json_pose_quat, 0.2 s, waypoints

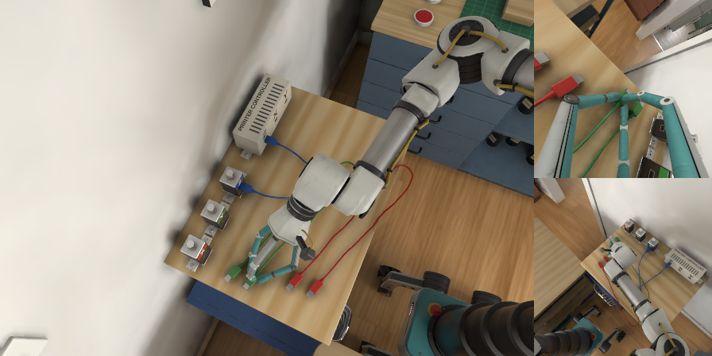R 595 128 19, 26 66 -71, 94 1 35, 8, tips 0 -12 198, 4 2 196, -12 9 199. Camera 453 226 931, 21 -33 -92, -92 -39 -7
{"arm": {"position": [0.595, 0.128, 0.019], "rotation": [0.127, -0.603, -0.700, -0.361], "gripper": 0.008, "thumb": [0.000, -0.012, 0.198], "index": [0.004, 0.002, 0.196], "middle": [-0.012, 0.009, 0.199]}}

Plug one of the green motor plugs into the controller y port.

{"arm": {"position": [0.595, 0.114, 0.037], "rotation": [0.111, -0.628, -0.675, -0.371], "gripper": 0.000, "thumb": [0.000, 0.002, 0.193], "index": [-0.005, -0.002, 0.193], "middle": [0.005, -0.009, 0.190]}}
